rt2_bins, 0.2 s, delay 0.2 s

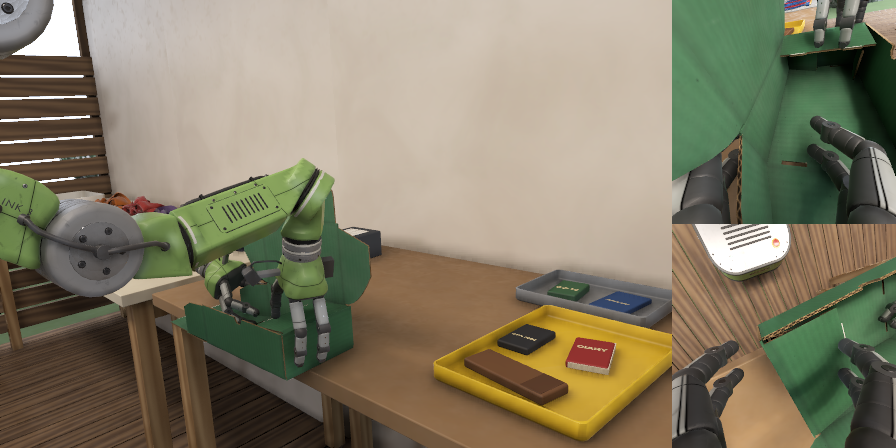R 459 -116 64, 5 25 -97, 32 91 26, 110, tips 18 -58 146, 18 68 144, -18 71 143, -18 -58 147. L 533 99 37, 27 -83 -49, -96 -19 -20, 56, tips 18 36 147, 18 -35 147, -18 -36 147, -18 36 147. Base. Camera -13 -784 406, 64 75 -20, 75 -66 -7

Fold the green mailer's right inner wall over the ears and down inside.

0 128 128 128 128 128 128 64 128 128 128 128 125 127 128 128 128 128 128 128 128 128 128 128 128 128 172 128 128 128 128 128 128 128 128 128 128 128 128 128 128 128
